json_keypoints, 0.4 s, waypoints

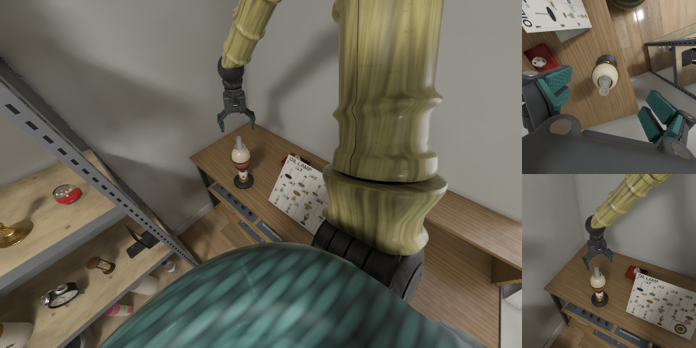R 672 -367 434, 1 0 -100, 48 87 1, 112. Base. Head -39 50. Camera 110 -48 878, 51 -40 -76, -62 -78 0
{"arm": {"points": [670.9, -367.4, 554.2, 640.5, -424.6, 433.6, 704.4, -309.3, 434.8]}, "base": [0.0, 0.0, 0.000], "head": [-0.673, 0.868]}

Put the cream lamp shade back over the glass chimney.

{"arm": {"points": [660.6, -359.6, 561.9, 628.9, -417.6, 442.0, 691.9, -301.7, 441.9]}, "head": [-0.672, 0.867]}
